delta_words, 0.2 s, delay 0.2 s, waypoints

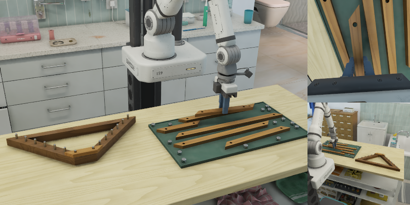R 278 685 1312, 1 100 0, 25 0 -97, 23. Base. Camera 746, 0 45 89, 100 -1 0

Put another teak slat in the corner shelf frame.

R left 120 up 20 near 50 cw 40 close 23 B501500500
